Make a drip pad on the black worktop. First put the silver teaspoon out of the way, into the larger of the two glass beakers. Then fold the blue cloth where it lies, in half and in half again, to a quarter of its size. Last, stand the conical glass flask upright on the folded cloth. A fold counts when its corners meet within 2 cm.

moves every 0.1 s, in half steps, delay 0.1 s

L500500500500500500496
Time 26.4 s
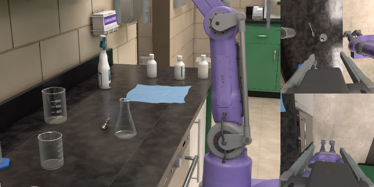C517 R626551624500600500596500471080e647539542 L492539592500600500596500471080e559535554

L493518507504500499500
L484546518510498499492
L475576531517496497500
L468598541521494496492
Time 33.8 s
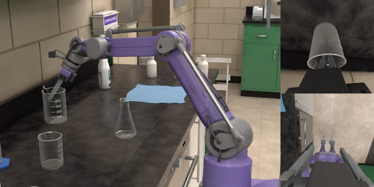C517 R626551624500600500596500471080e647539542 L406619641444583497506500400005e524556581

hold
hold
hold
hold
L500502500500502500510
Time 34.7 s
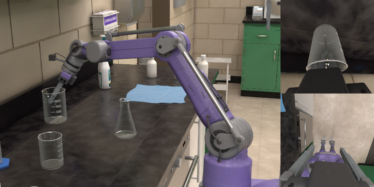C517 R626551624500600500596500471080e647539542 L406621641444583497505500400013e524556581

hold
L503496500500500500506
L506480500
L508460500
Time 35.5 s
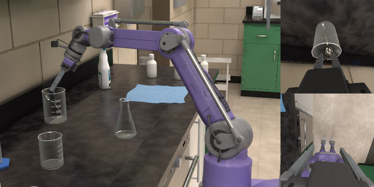C517 R626551624500600500596500471080e647539542 L411604642445583498508503400024e528553579

L540462528528472500500
L547480535538464498500
L560492545541462496500
L572498555541462496500
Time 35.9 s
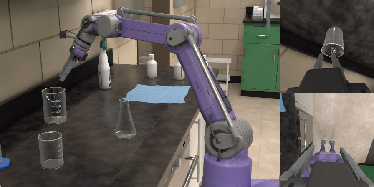C517 R626552624500600500596500471080e647539542 L420599648445583505528524407024e532550578

L585506565540462494500
L594512570538462493500
L599516573537464491500
L601520575535466490500
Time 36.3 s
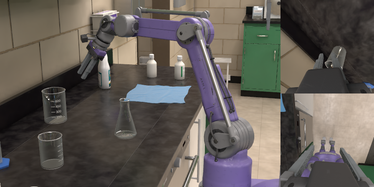C517 R626551624500600500596500471080e647539542 L442601665446583515556549433024e544545576

L599520573533468490500
L599522573530472490500
L601522575530472490500
L601522575528472489500
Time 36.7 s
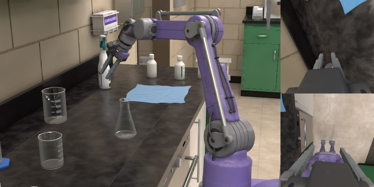C517 R626551624500600500596500471080e647539542 L464605681447582523572557461024e550544578

L599522573528474489500
L599524573528474489503
L599524573527472487500
L599522573525472486500
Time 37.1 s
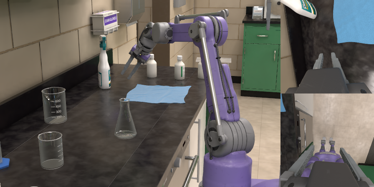C517 R626551624500600500596500471080e647539542 L486610697449581529582556489027e555546583

L601522575527474487500
L602522573528474486500
L601522572527474484500
L599522573527474484500
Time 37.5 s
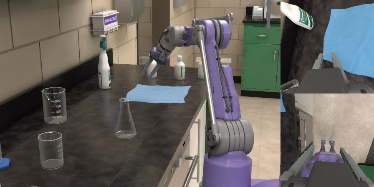C517 R626551624500600500596500471080e647539542 L505615712450580535587548513027e558549588

L599522573527474484500
L599522573527476484500
L601522575527476482500
L601522575527476482500
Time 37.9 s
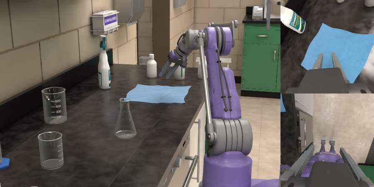C517 R626551624500600500596500471080e647539542 L527620728452578541586533538027e563556598

L599522573527476482500
L601522572525476480500
L601522575525476480500
L594520570524476482500
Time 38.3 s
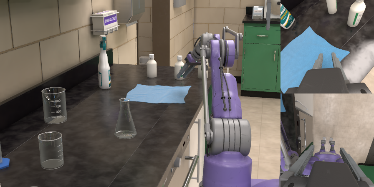C517 R626551624500600500596500471080e647539542 L552625746455575548579508560027e572574613

L557512542514486489500
L518504513
hold
hold
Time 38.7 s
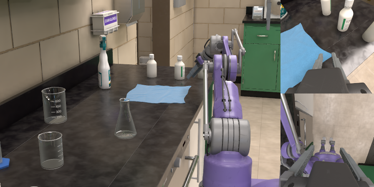C517 R626551624500600500596500471080e647539542 L560626752456575550575500566027e575584618

hold
hold
L494526509
L492548517
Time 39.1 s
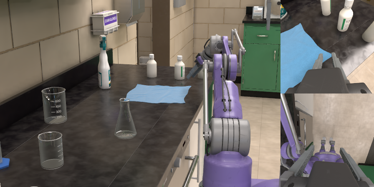C517 R626551624500600500596500471080e647539542 L559629752456574550576500565027e575585618

L490554518
L494548514
L499536507
L499522501500500500493
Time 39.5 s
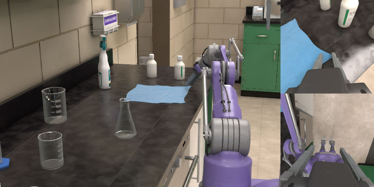C517 R626552624500600500596500471080e647539542 L558638756456574550576500565027e574591620

L500512500
L500510500500500500492
hold
L500510503499498499492
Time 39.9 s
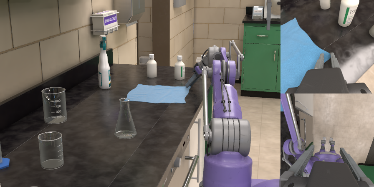C517 R626551624500600500596500471080e647539542 L558639755456573551576500565019e574590620

hold
L499512501499500499495
hold
hold
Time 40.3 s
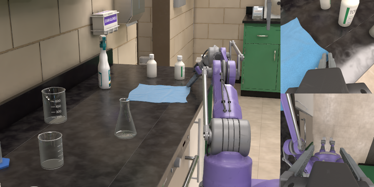C517 R626551624500600500596500471080e647539542 L558639755456573551576500565005e574590620

hold
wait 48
L499510504
L499500504
L499488499499500499495
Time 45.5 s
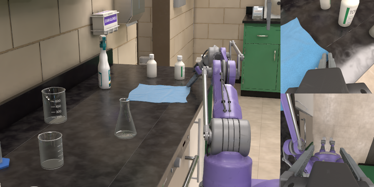C517 R626551624500600500596500471080e647539542 L558639755456574551576500566005e574590620

L493468482
L491450460
L489442446
L490452451
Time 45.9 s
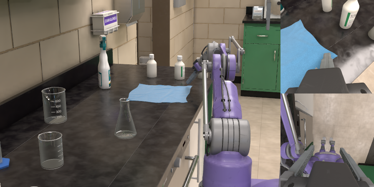C517 R626551624500600500596500471080e647539542 L557631750456574551576500565000e573575613

L494476475
hold
hold
hold
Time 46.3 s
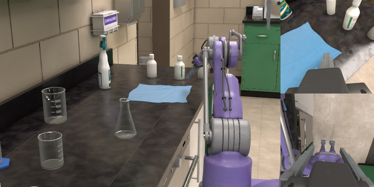C517 R626551624500600500596500471080e647539542 L555626745456574551576500565000e573571610

L500500500500500500510
L503504508500500500509
L506512517499500499522
L507518527499502499500
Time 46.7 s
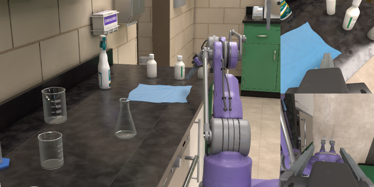C517 R626551624500600500596500471080e647539542 L556626746456574551576500566000e573572611

L509520531499502499524
L509526531
L507532530499502499500
L504538521
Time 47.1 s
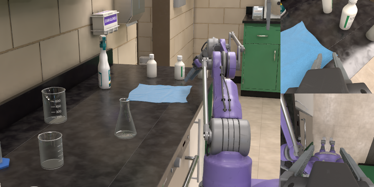C517 R626551624500600500596500471080e647539542 L558632753458575550576500565032e573587619

L499540513
L500534506
L501524501500500500492
L501512499
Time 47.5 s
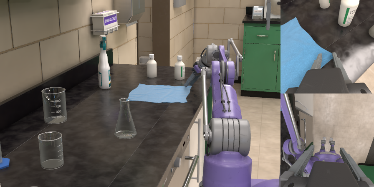C517 R626551624500600500596500471080e647539542 L558639755458575550577500564032e574590620

L501512501
L500512503
L500512503499500499497
hold
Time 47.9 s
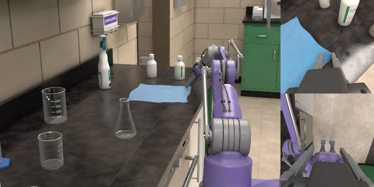C517 R626551624500600500596500471080e647539542 L558639755458575551577500564022e574590620

L500512503497500500491
hold
L497512503499500499494
hold
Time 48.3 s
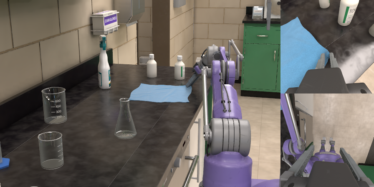C517 R626551624500600500596500471080e647539542 L558639755458575551577500564009e574590620

hold
hold
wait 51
L497504503
L497494500
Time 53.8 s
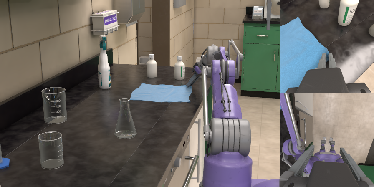C517 R626551624500600500596500471080e647539542 L558639755458575551577500564007e574590620

L496476487499500499495
L494458472500500500500
L493446456500500500494
L489442446500498500500
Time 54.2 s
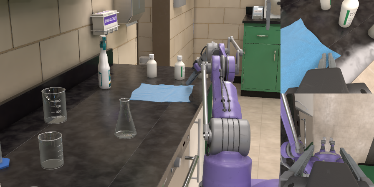C517 R626551624500600500596500471080e647539542 L557633751458575551577500564000e573578615

L489450449501496499500
L494474472501496499500
hold
hold
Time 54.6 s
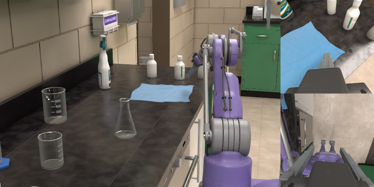C517 R626551624500600500596500471080e647539542 L555624743458575551575498566000e572568608

L472502486493510499510
L439504470486522497509
L411504456480532497500
L397506451477538497507
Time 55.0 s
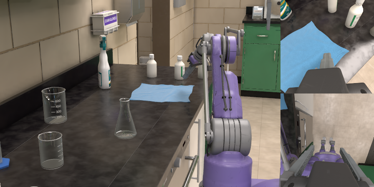C517 R626551624500600500596500471080e647539542 L547625739464579549582502557008e566562603

L391506448477542497500
L390506447479544496510
L390506447480544494500
L390506447483546494505
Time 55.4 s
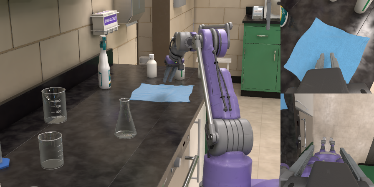C517 R626551624500600500596500471080e647539542 L523626727481588544596507528018e555557598

L390504447484548496500
L390504447486546494505
L390504447487546493500
L398504449490544493500
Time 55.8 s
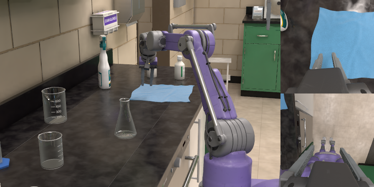C517 R626551624500600500596500471080e647539542 L501627716497592538600504498028e545559598

L436502468494528494500
hold
L503500500499502501500
R503500500 L503500500
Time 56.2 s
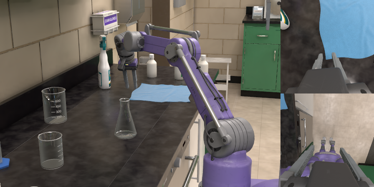C517 R626551624500600500596500471080e647539542 L487627709509594533597499476028e535565599

L500506500
L499528501
L500548503
L501552501
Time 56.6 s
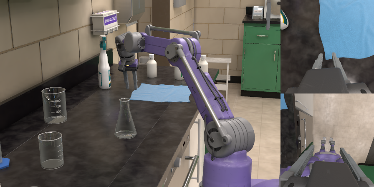C517 R626551624500600500596500471080e647539542 L487631709508594533597500476028e535566600

L500546500
L500534500
L500522500500500500493
L500512500
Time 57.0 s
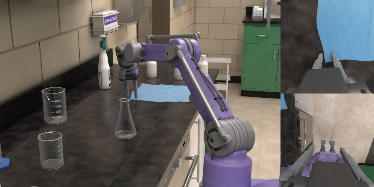C517 R626551624500600500596500471080e647539542 L487640709508594533597500476028e535566600

hold
L497510503499500501497
L497510503499500501490
hold
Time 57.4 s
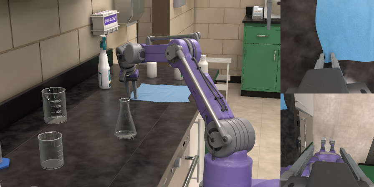C517 R626551624500600500596500471080e647539542 L488640709509594533597500476013e535566601

L497510503501500501509
hold
hold
L497510503499500501500
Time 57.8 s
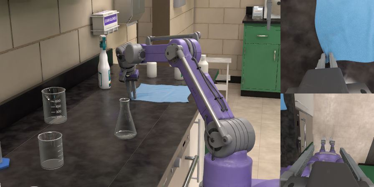C517 R626551624500600500596500471080e647539542 L488640709509594534597500476011e535566600

hold
hold
hold
hold
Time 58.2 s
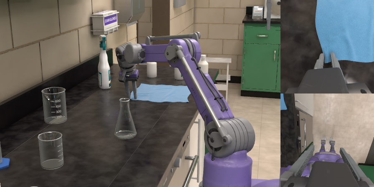C517 R626551624500600500596500471080e647539542 L487640709508594533597500476020e535566600

L500510503500500500491
hold
hold
hold
L497510503499500501496
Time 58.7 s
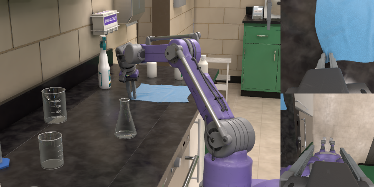C517 R626551624500600500596500471080e647539542 L488640709509594534597499476012e535566600

hold
L497510503499500501495
hold
L497510503
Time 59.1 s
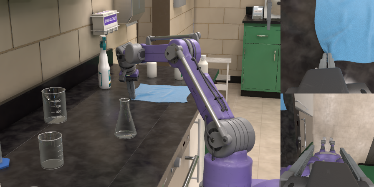C517 R626551624500600500596500471080e647539542 L488640709509594533597499476002e535566600

hold
L497508503
L497502503
L494496500
L487490490
L476486476
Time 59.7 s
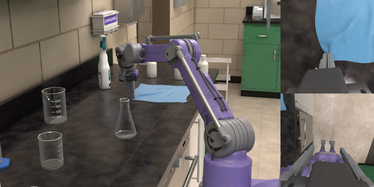C517 R626551624500600500596500471080e647539542 L487639709508594533597500476002e535566600

L467488468
L463494466
L463496466
L466494469
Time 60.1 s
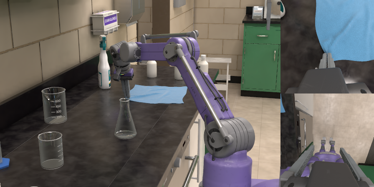C517 R626551624500600500596500471080e647539542 L480637702508594533597500476002e533564597

L480496480
L493500493
hold
hold
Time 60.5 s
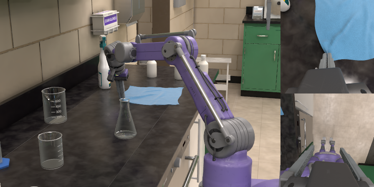C517 R626551624500600500596500471080e647539542 L476636699508594533597500476002e532563595

hold
L514484497
L528466494500498500500
L541450493
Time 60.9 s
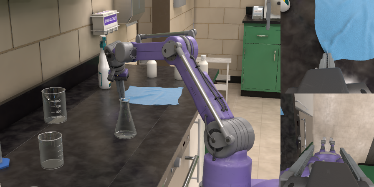C517 R626551624500600500596500471080e647539542 L478634699508594533597500477002e534560594

L549444490501498501500
L552444490503498506500
L555444490503498508500
L558448490504500513500
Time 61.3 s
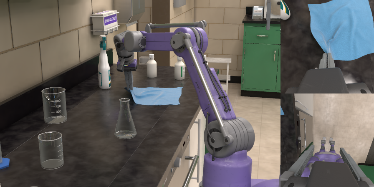C517 R626551624500600500596500471080e647539542 L489622697505594534598503478002e543551587

L561452490506500517500
L561452490507500518500
L561454490507500518500
L564470487507500521500
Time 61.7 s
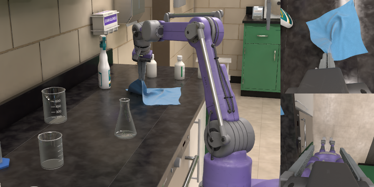C517 R626551624500600500596500471080e647539542 L502611694493592538596516479002e554543577

L566490484507502527500
L566508481509500531500
L565520480509500534500
L561530481507500538500
